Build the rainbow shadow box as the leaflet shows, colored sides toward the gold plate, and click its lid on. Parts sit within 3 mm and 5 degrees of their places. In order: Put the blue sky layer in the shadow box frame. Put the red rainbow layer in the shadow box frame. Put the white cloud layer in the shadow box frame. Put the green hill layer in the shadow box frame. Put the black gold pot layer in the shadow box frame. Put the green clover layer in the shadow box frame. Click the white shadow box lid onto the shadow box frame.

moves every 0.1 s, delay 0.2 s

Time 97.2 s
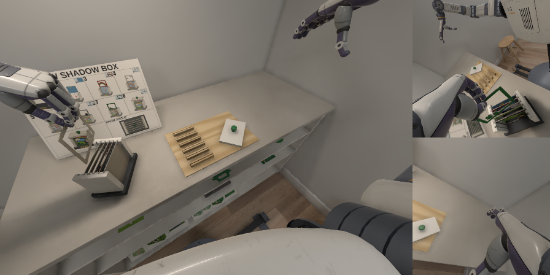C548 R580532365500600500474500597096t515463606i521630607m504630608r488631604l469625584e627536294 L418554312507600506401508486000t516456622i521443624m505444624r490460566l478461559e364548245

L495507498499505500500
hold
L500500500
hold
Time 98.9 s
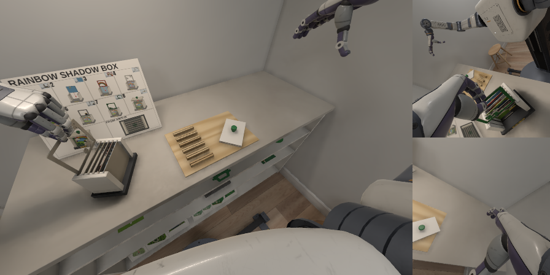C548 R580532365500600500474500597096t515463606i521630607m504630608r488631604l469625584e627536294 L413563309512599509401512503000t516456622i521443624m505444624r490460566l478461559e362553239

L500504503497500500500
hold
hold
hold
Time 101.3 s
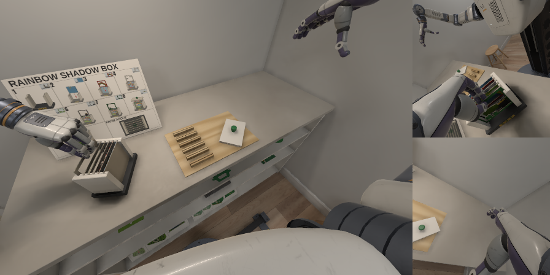C548 R580532365500600500474500597096t515463606i521630607m504630608r488631604l469625584e627537294 L412583311514599499401514502003t516459622i521440624m505441624r490460566l478461559e363558240

L547484520500493502500i502492501m501490501e507495528
L561492526500491502500t500506500e510494535
L564497528500490502500
L565500528500490502500
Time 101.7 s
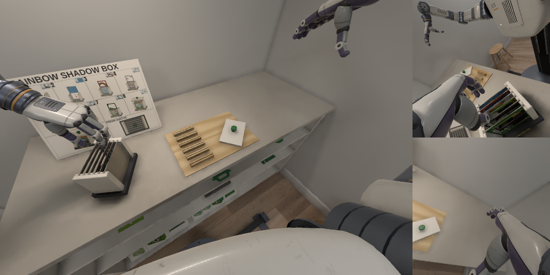C548 R580532365500600500474500597096t515463606i521630607m504630608r488631604l469625584e627537294 L424575316512599500401512495044t515482624i523422626m506423625r490460566l478461559e364557247

L565500528500490502500t500501500
L565500528500490501500e524492545
L565500528501490501500e528489545
L565500528501490502500e533485545
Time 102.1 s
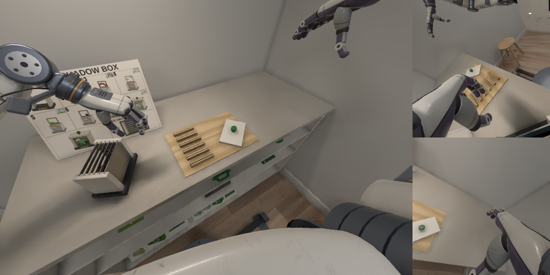C548 R580532365500600500474500597096t515463606i521630607m504630608r488631604l469625584e627537294 L448575327509600501402509483046t515484624i523423626m506423625r490460566l478461559e371555263

L565500529500490502500e538487546
L565501529500490502500e542485544
L565500529500490502500e547484542
L565501528500490502500e551483539
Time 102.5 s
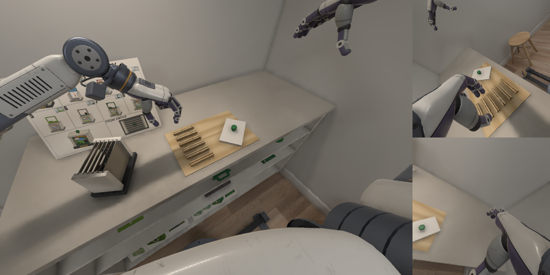C548 R580531365500600500474500597096t515463606i521630607m504630608r488631604l469625584e627537294 L473574337506600501405506471046t515484624i523423626m506423625r490460566l478461559e383550281

L566500529500489502500
L565500529500489502500
L565501529500490502500
L565501529500490501500e564487523
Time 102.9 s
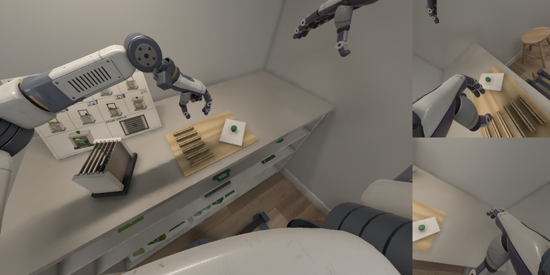C548 R580532365500600500474500597096t515463606i521630607m504630608r488631604l469625584e627536294 L497574348503600501409503458046t515484624i523423626m506423625r490460566l478461559e402544295

L564504529500490501500
L557514526500491502500
L548526522501492502500
L532540515501495501500
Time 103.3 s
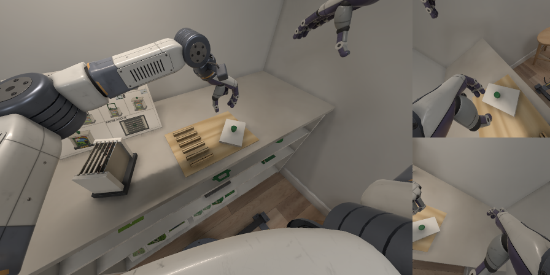C548 R580532365500600500474500597096t515463606i521630607m504630608r488631604l469625584e627537294 L522575358501600500415501447046t515484624i523423626m506423625r490460566l478461559e426539305

L517547509501497500500e518519504
L505546504
L501537502
L500522500
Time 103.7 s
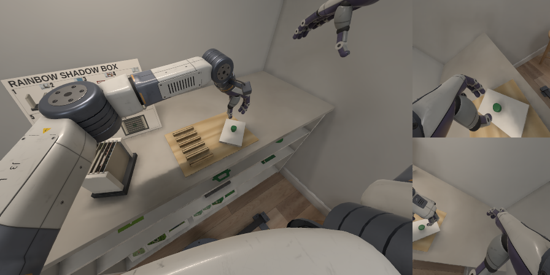C548 R580532365500600500474500597096t515463606i521630607m504630608r488631604l469625584e627536294 L533589363500600500418499442046t515484624i523423626m506423625r490460566l478461559e442544308

hold
L500502500
hold
hold
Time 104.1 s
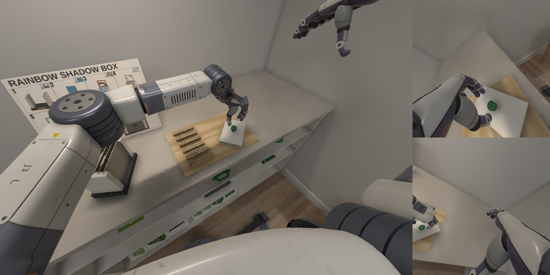C548 R580532365500600500474500597096t515463606i521630607m504630608r488631604l469625584e627536294 L533597363500600500418500442046t515484624i523423626m506423625r490460566l478461559e442549308

L499508499t500495500i500505499m501505500
L499517498
L499524498t500499500i500501500m501500500
L500524499t500492499i500504500m500503499r500499499
L500520500t500499500i500501500m500501500r500499500
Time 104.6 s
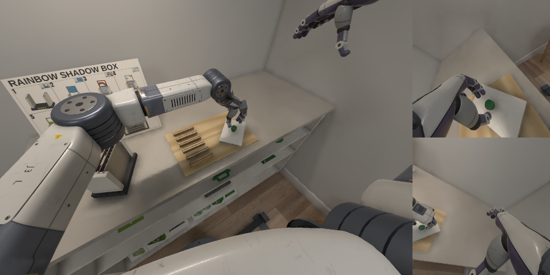C548 R580532365500600500474500597096t515463606i521630607m504630608r488631604l469625584e627536294 L533601363500600500418500442038t515480624i523427625m507427625r490460566l478461559e442550308

L500514500t500492499i500504499m499505499r500500499l501500499
L500507500500499500500t500502500i501500500m500499500r500500501l501500500
L500503500i500499500m500500501
Lt500504501m500499501l500500501
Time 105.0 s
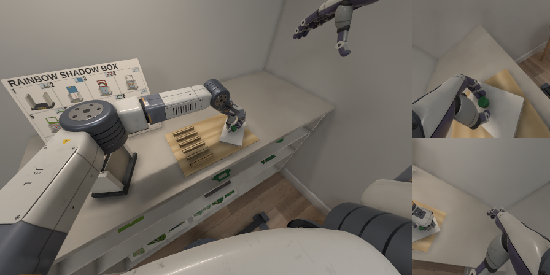C548 R580532365500600500474500597096t515463606i521630607m504630608r488631604l469625584e627536294 L533608363500600500418500442032t515476624i523429625m506429625r490460566l479461559e442554308

hold
hold
Lt501486500i498506501m497507501r500500499
Lt503477497i498514496m498514495
Lt503477496i499514496m499514495
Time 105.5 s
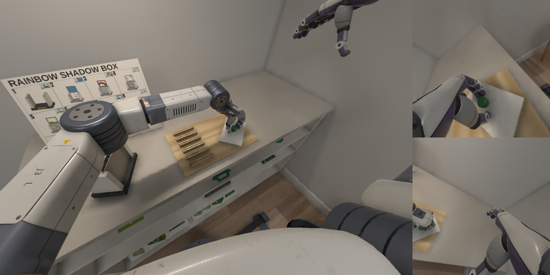C548 R580532365500600500474500597096t515463606i521630607m504630608r488631604l469625584e627536294 L533608363500600500419500441036t515479625i523428625m506428626r490460567l479461560e442555308

Lt504475493i499514496m500513494
Lt503471490i499514496m501513494
Lm501513493
hold
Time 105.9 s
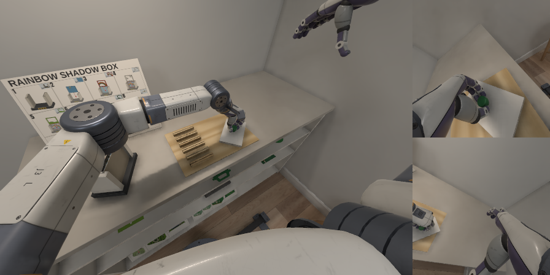C548 R580532365500600500474500597096t515463606i521630607m504630608r488631604l469625584e627536294 L533608363500600500419500441017t517467625i523433625m504438623r490460566l479461560e442555308

Li498515494
hold
Lm500512494
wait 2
L500488500
L500475500e499485500
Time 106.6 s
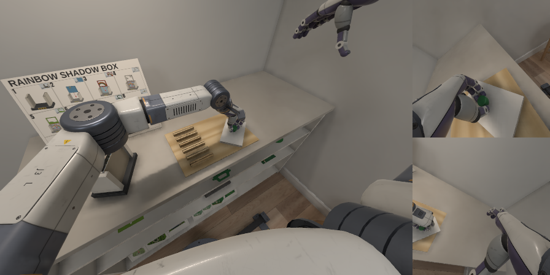C548 R580532365500600500474500597096t515463606i521630607m504630608r488631604l469625584e627536294 L533608363500600500419500442016t517466625i523433624m503438623r490460566l479461560e442555308

L500456500e500474500
L500444500e502468499
L499433500e501467497
L496432498e500466496
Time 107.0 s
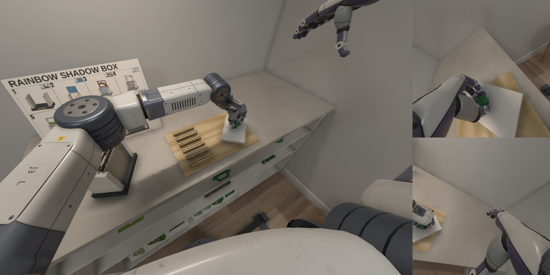C548 R580532365500600500474500597096t515463606i521630607m504630608r488631604l469625584e627537294 L533601363500600500419500441015t518466625i523432624m503439622r490460566l479461560e442550308

L480443490499498500500e480469493
L461459481500496500500
L444478475500494500500
L436491471500494500500
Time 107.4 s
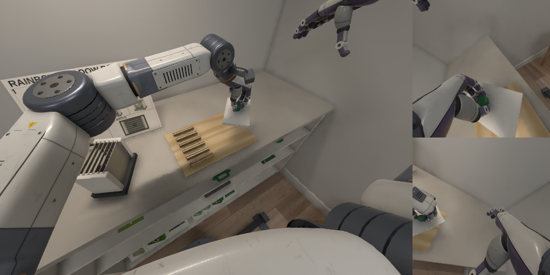C548 R580532365500600500474500597096t515463606i521630607m504630608r488631604l469625584e627537294 L528575361500600500420500440015t518466625i523432624m503440622r490460566l479461560e435535306

L434499471499493500500e432496476
L435501470499493500500e434497471
L436501470499493500500e438499467
L435501469499494500500e441502463
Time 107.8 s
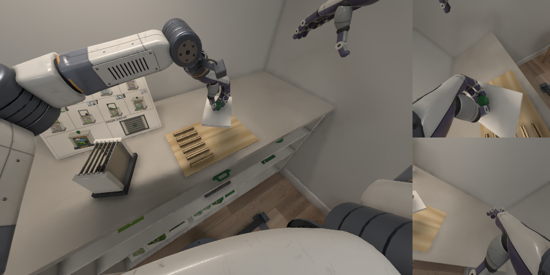C548 R580532365500600500474500597096t515463606i521630607m504630608r488631604l469625584e628537294 L508571351500600501424501435015t518466625i523432624m503440622r490460566l479461560e416533300

L434501469499493500500e443504458
L433501469499493500500e446505453
L434501470499493501500
L435501470499494501500
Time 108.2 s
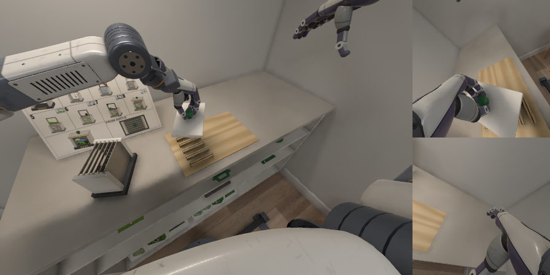C548 R580532365500600500474500597096t515463606i521630607m504630608r488631604l469625584e627537294 L484571340501600500430501428015t518466625i523432624m503440622r490460566l479461560e393534287

L435501470499494501500
L434501469499493500500e461512436
L434500469500493500500e467512433
L435501469500493500500e473512431
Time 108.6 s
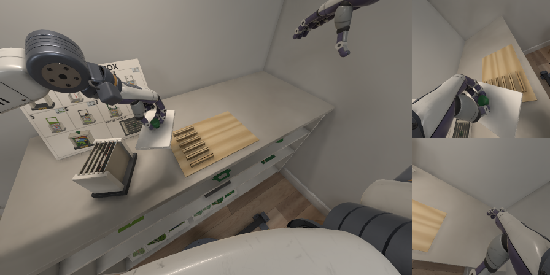C548 R580532365500600500474500597096t515463606i521630607m504630608r488631604l469625584e627537294 L456571327500600500438500422015t519466625i523432624m503440622r490460566l479461560e371539261

L437502470499493500500
L441505473499494500500
L454511479499495501500
L470516486
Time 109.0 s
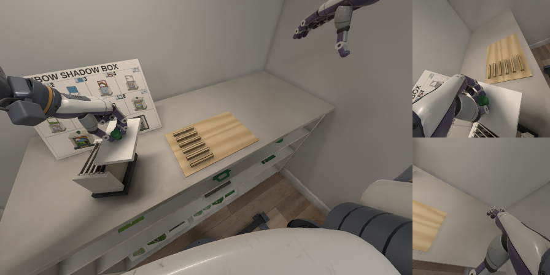C548 R580532365500600500474500597096t515463606i521630607m504630608r488631604l469625584e627537294 L435571318501600501445501417015t519466625i523432624m503440622r490460566l479461560e363542241

L486513494
L495506498
L500501500500500500500
hold
